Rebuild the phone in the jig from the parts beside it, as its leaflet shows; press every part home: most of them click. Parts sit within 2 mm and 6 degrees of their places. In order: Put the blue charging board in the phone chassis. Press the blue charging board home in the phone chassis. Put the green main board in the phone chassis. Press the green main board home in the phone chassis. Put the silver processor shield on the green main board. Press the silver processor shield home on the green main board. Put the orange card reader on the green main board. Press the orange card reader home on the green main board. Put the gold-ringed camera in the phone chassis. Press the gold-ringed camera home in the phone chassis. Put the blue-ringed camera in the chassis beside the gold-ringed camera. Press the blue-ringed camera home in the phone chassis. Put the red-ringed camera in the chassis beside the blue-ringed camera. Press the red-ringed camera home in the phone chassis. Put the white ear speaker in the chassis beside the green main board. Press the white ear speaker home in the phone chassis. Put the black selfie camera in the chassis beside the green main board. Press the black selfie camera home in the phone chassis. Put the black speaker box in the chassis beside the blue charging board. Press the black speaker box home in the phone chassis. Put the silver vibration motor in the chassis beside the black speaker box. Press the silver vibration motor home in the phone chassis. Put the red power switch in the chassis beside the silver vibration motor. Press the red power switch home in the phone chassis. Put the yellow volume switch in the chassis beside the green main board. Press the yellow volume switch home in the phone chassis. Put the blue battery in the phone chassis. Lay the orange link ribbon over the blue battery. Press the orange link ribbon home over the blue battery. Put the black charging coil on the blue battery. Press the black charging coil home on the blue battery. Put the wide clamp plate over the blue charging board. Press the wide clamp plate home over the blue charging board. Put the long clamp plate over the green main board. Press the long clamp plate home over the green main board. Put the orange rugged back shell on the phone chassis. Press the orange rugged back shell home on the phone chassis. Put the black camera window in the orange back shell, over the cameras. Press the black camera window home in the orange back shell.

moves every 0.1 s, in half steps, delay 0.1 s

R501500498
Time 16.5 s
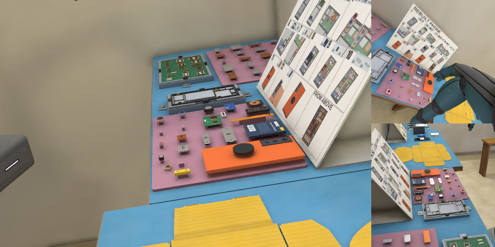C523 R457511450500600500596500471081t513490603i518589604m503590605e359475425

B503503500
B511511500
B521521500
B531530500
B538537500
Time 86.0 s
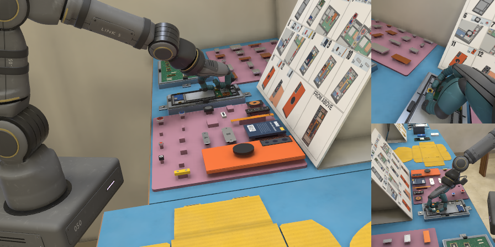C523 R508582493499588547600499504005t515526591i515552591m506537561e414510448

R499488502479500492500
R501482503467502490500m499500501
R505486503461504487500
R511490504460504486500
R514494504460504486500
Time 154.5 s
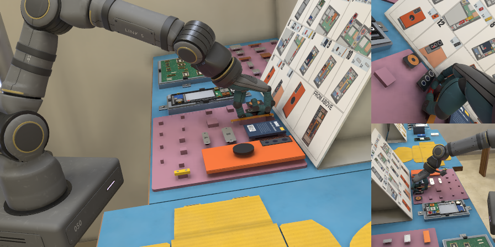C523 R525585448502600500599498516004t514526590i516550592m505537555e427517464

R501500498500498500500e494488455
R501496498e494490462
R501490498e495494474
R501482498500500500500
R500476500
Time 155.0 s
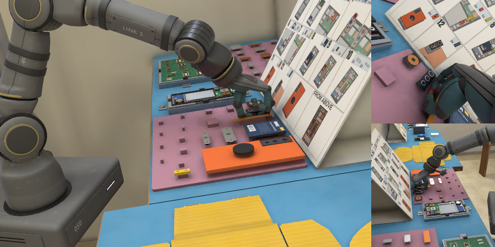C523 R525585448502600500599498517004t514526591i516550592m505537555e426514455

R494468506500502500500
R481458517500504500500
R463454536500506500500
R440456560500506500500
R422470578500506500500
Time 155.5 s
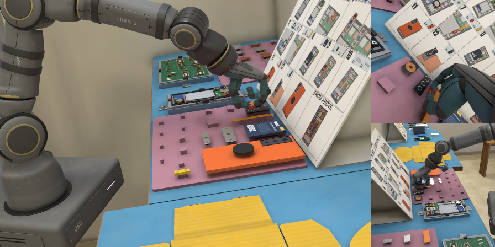C523 R523578451502600500599498515004t514526591i516549592m505537555e421512454

R412488588502506501500
R408504590502508501500
R410512591
R417516583500508500500
R430520568500508500500
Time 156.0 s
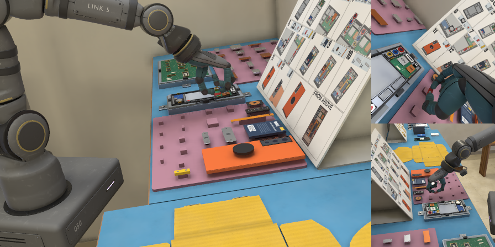C523 R505576468502600501599498510004t514526591i516549592m505537555e405508444

R452518546
R474512524
hold
hold
hold
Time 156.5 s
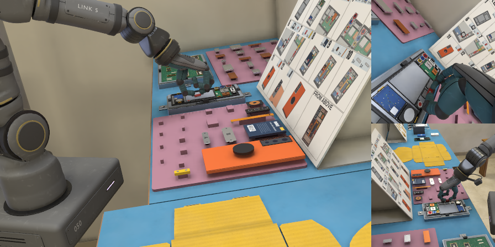C523 R496579478503600500600497507004t514526591i516549592m505537555e401508441

hold
R501504498512502503500t501503499m500501500
R502508497523504504500
R503512495535506504500
R504512493535506504500
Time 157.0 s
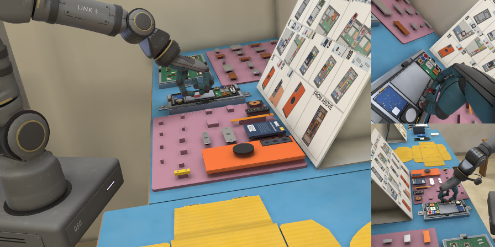C523 R496579479502600505600498506004t515526591i516549592m505537555e401508441

R505510496527504502500
R504510498t501505498i500496498
hold
R501504498t501504499i500497499
Rt500501500i501499500
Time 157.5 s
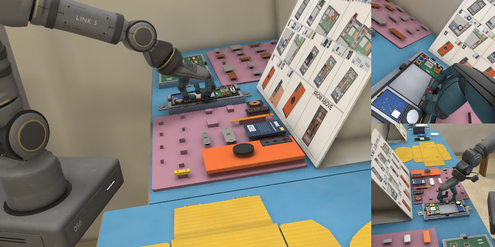C523 R496581479501598522600498503004t515526591i515549592m505538555e401509439

Rt499500500i500501500
Rt499498500i500502500
Ri500503500
Rt500497500i500503500
Rt500497500
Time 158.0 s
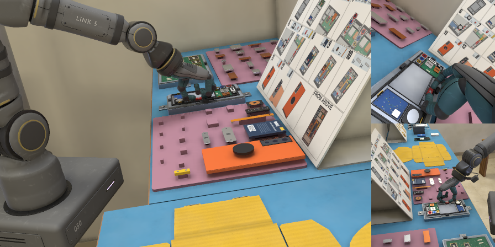C523 R496582479501598522600498503007t515525591i515551592m505538555e401509439

hold
hold
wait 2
R500494500493500496500
R500488500486502492500
R506488501479502488500i500501500m500500501
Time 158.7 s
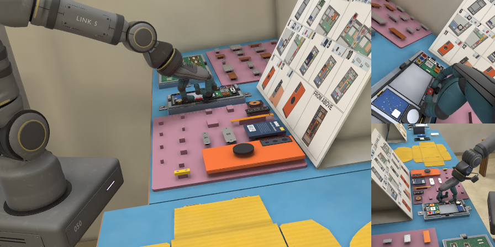C523 R496582479501598521600498503010t515522591i515553592m505538555e401509439

R514492504476502486500t500502500i499502500m500499504
R521496503476502486500i499501500m500500505
R521498503475502488500m500500505
R515502502483502490500m500500504
R509506501t500501500m500500502
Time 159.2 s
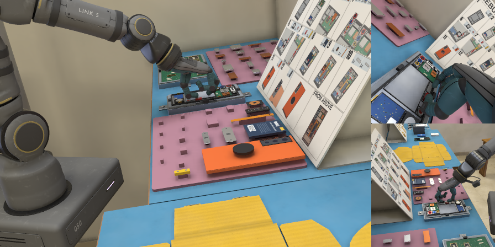C523 R499580479510599505599490503009t515524591i515554592m505537560e402508443

R503512499497500498500
R497518498m500500501
R497522498
R497524498
R499524497
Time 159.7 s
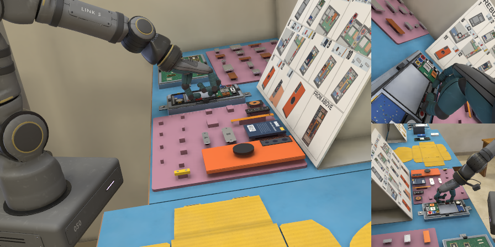C523 R500581479512599501599488503007t514526589i515554592m505537562e402508444

hold
Rt500496505
hold
Rt501495506
Rt501494507
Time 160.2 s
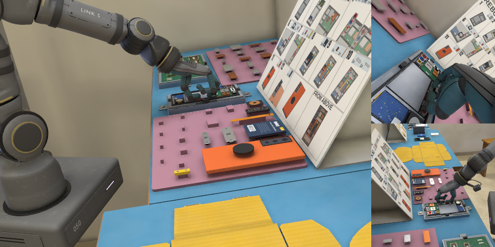C523 R499582479512599501599488503005t514528587i515554592m505537562e402508445

Rt501493507
R506508497t501492507
R511492497t501491507
R510474490500508500500t501497503i501498499
R506460478500524500500t501507498i502491496m500500498
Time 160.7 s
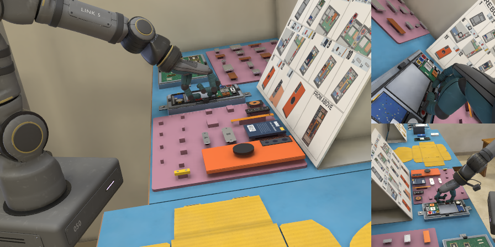C523 R500581479512599501599488503007t514526590i515554592m505537562e402508445

R497452457500538500500t501518490i503484491m500500497
R491456432499546502500t503522486i504482488
R488468414501548503500t499496502i498506503m500500502
R486482404501548503500i498508505
R484494400501548503500m500500502
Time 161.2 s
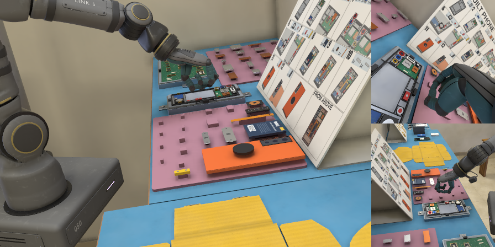C523 R499573470511599498597489479000t515534587i517544587m505537560e399508442

R484498400500548504500
R484500400500548504500e491500488
R484500400501550503500e494500490
R484500400501550503500e495500493
R485500399501550503500e498500499
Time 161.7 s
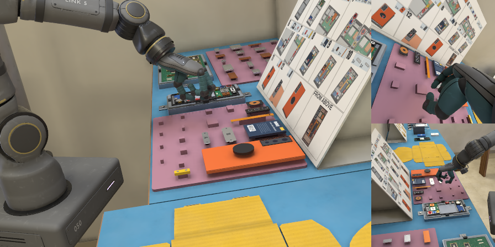C523 R495572449507600496585492448004t514527590i515552592m505537562e396509439

R485500399502548504500e502500501
R485500399502548504500
R484500400501548503500
R484500400501548503500
R484502400502550501500
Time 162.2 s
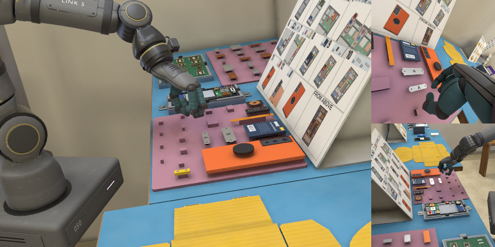C523 R491572429504600496562494421004t514527590i515552592m505537562e396509439

R485506399502550501500
R485512399502548501500
R485514399502548501500
R486518409502548501500
R489522424502550501500
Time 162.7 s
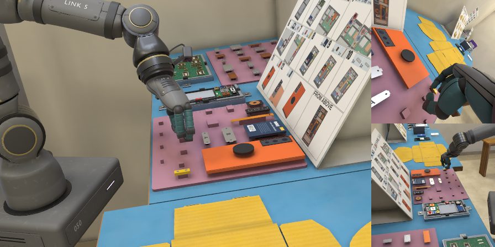C523 R488574408501600497531496405004t514527590i515552592m505537562e401508442

R492520447502540501500
R497512470
R498506487500512500500
R500500496500504500500
hold
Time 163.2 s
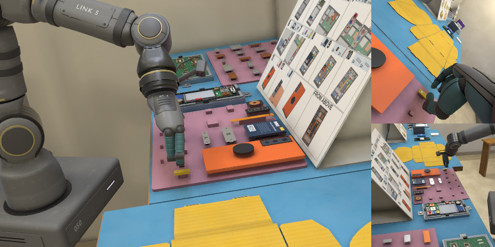C523 R486577398500600498507498400004t514527590i515552592m505537562e408509444

hold
R500516500
R500528500500498500500
R498534499
R501528498
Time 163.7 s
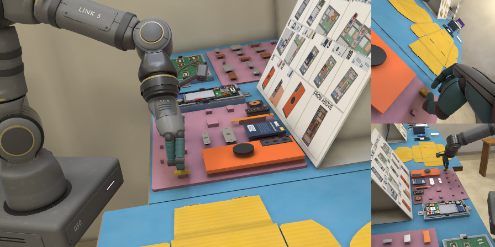C523 R486580398500600498506498400004t514527590i515552592m505537562e409509445

R499520497
R501512498
hold
hold
hold
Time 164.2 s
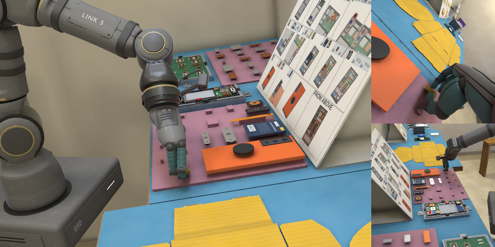C523 R486583398500600498507498400004t514527590i515552592m505537562e411509445

Rt500506500i500495500
hold
Ri500495500
Rt500499499i500499499
Rt501501498i501497498m500500499
Rt501502498m500500497
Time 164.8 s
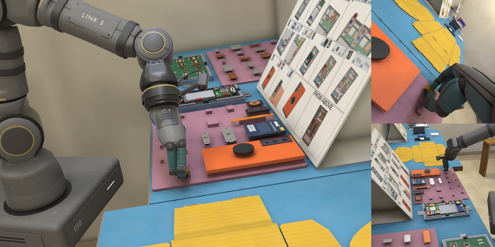C523 R486583398500600498507498400000t514530591i515549592m506537562e411509445

Ri501497498
Rm500500497
Rm500500497
Ri500497499
Rt500503499m500500497
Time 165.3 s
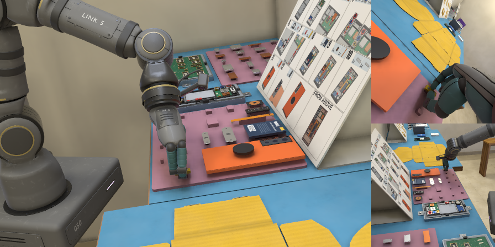C523 R486583398500600498507498400000t515530590i516548591m506537558e411509445

hold
hold
R500494500
R500488500
R500480500
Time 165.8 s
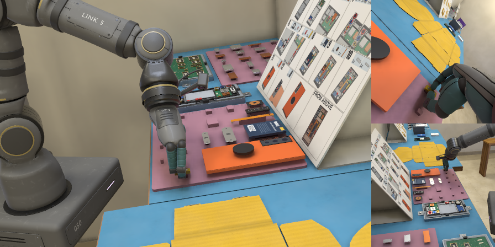C523 R486583398500600498507498400000t514530590i515548592m506537555e411509445

R502472501
R504462514
R508456535
R512456567
R518462596
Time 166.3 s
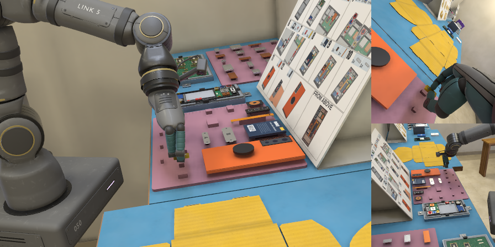C523 R486576401500600498507498400000t514530590i515548592m506537555e408509445

R521474614
R522488621
R523496624
R523500624
R523504624
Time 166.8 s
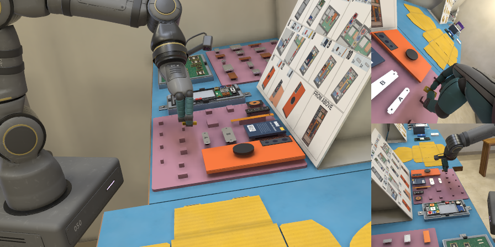C523 R491572425500600497507497400000t514530590i515548592m506537555e409509447

R523508624
R523510624
R523512624e539518555
R523514624
R523514624
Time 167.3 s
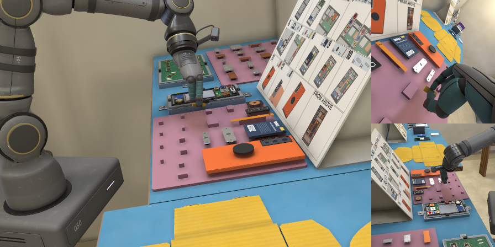C523 R496574450500600497507497400000t514530590i515548592m506537555e417511455

R524514622
R523516620
R519520603
R514522580
R509516549
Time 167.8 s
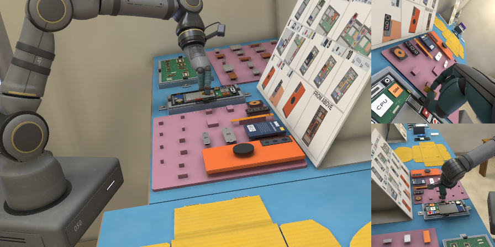C523 R501577475500600497507497400000t514530590i515548592m506537555e426517468

hold
R501502505
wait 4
R500498496
hold
hold
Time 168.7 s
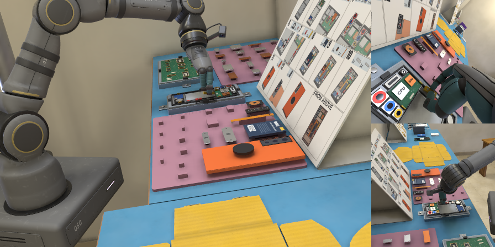C523 R502579479500600498507498400000t514530590i515548592m506537555e428520471

R499504497502504489500
R499508497505508480500
R498510496505510471500
R498510496505510471500
R499510497505506480500
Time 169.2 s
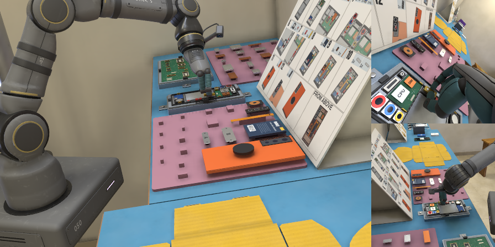C523 R502580479511599499502499400000t514530590i515548592m506537555e426518470

R499508497503504488500
R501506498
Rt501503499
Rt500501500i500499500
Rt500499500i500501500
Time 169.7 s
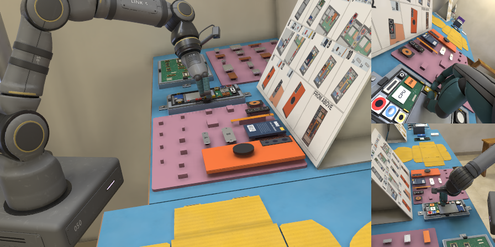C523 R502581479519598500500500400000t514530590i515548592m506537555e424517469

Rt500498500i500502500
Rt500497500i500503500
Rt500498500
hold
Ri499502501
hold
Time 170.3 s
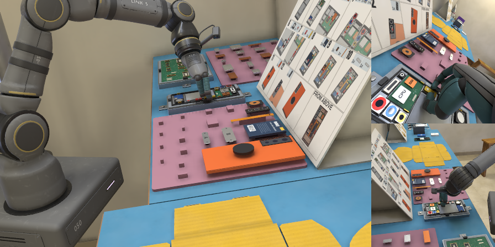C523 R502582479519598500500500400003t514527590i515550591m506537555e424517469

Ri499502501
hold
Ri499502501
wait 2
R501494498496500507500i499502501
R501490498490500513500
R502490492486502520500
R504494486483502520500i500500499m500500503
R502496480482502522500m500500505
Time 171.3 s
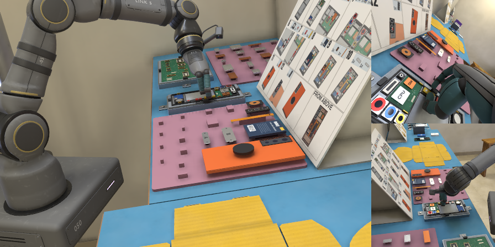C523 R502580478511599495500495400005t514527590i515553592m506537555e426519471

R503498479483502520500m500500505
R502502485486500515500m500500504
R502506489
R499512497
R500516500
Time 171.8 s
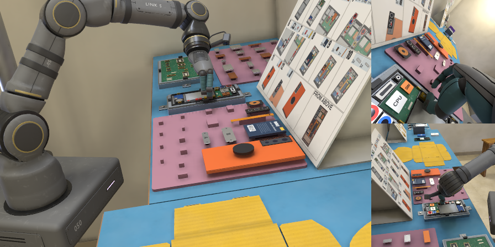C523 R502581475500599485500485401004t514527590i515552591m506536561e430523474

R501520503
R501524503
Rt500497503
hold
Rt501494506
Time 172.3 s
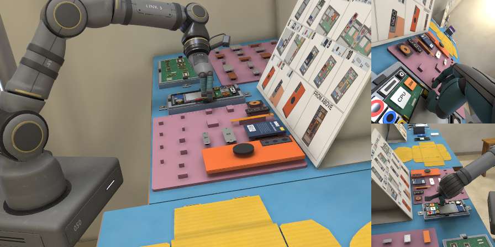C523 R502582476501599486500486401001t514531586i515552591m506536562e431523474

hold
Rt501492507
Rt501492507
R501508494t501491508
R502490489t501490508
R503474483499492502500t500482508i499506500m500500501
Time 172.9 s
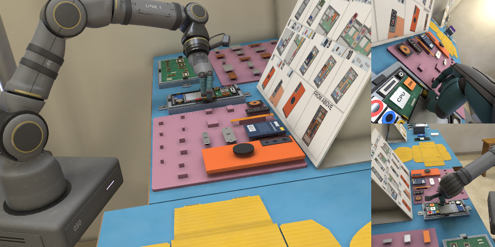C523 R502582476501599486500486401001t515530587i515552591m506536562e431523474

R507460481502478501500t499476504i498511500
R511452474502464501500t498473500i498516500
R517450463504456500500t498483502i498518506
R522458455504454500500t499491507i499518512
R526466448504454500500t499493510i500514512
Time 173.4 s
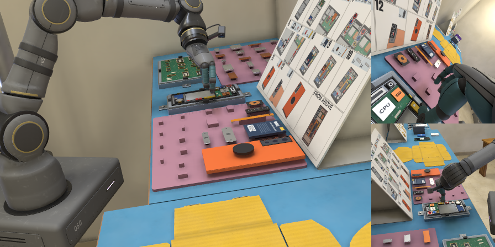C523 R504574472502599487516487402038t513501594i513568593m506536562e426518469

R527476446503452499500t502495508i501507508
R525486445502452501500t501497504i501504503
R524494447503452502500t500499501
R527498446503454502500
R527500446503454502500t499500500
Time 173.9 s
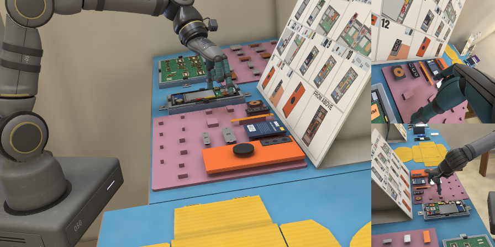C523 R509570462505599491548489413054t514494605i513584606m506536562e419512460

R527498446503452502500
R527500446503452502500
R527500446503452502500
R527500446503454502500
R527498446503454502500
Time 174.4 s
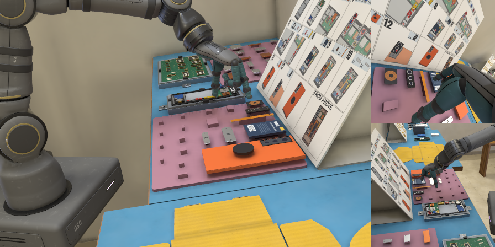C523 R514570451505600495575493434053t513494605i513583606m506536562e415510453

R527498446503452502500
R527500446502452504500
R528502447501452503500
R528506447501452503500
R528510447501452503500
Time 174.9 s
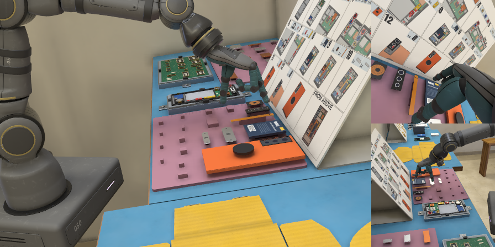C523 R519570441504600498593496462053t513494605i513583606m506536562e415510449

R527512446501452503500
R525516450501452503500
R521520459501452503500
R516520472502460501500
hold
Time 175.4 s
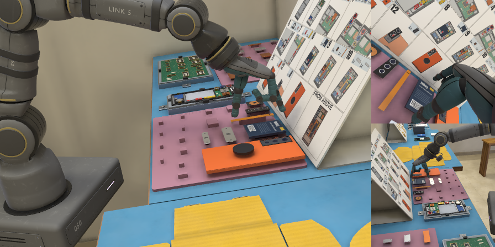C523 R524573430501600500600499495053t513494605i513583606m506536562e422512446

R504506493500488500500
hold
hold
hold
hold
hold
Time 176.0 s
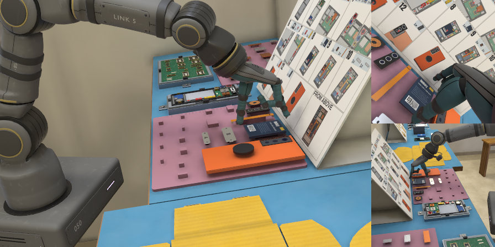C523 R526575428501600500600499507053t513494605i513583606m506536562e425513444

R499500502
hold
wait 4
Rt500499499i501503499m499501509
Rt500497499i503505499m498512529
Rt500496499i504506499m498531540
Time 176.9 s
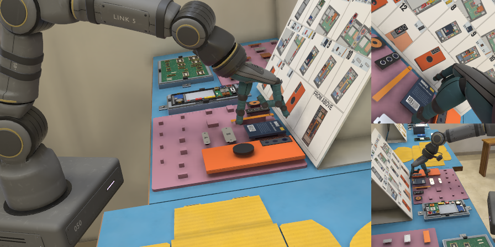C523 R525575429501600500600499506053t513494605i513583606m505536564e425513444

Rt500496499m499549533
Ri502503499m500539516
Rm500524502
Rm500512499
hold
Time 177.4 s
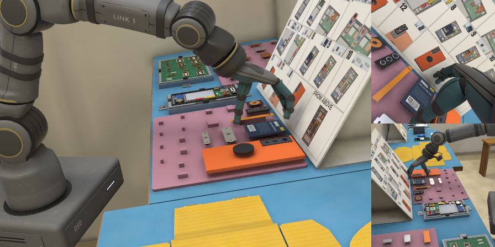C523 R526575429501600500600499506081t513490603i517589604m504583606e425513444

Rm500504500
hold
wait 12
R499514497t500504501i500496501m500498500
R499528497t500506501m500499500
R498534499t500510502i500494502m500498500
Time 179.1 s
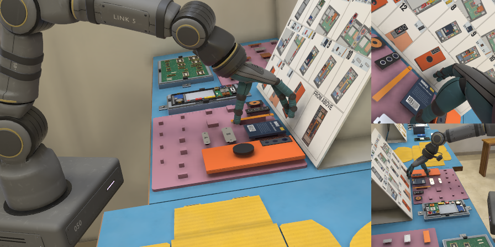C523 R525575429501600500600499506081t513490603i517588604m503589605e425513444

R500528500t500502501i500498501m500496500
R500518500t500499500
R501510498
hold
hold
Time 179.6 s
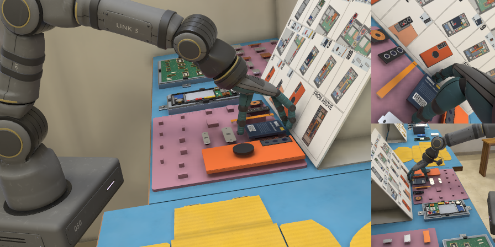C523 R525581429501600500600499507077t513495605i517584606m504585605e426514444

hold
Rt500505500i500498499m500495500
hold
Rt500505500i500498499m500495500
Rt499505500i500496500m500495500
Rt499505500i500494500m500495500
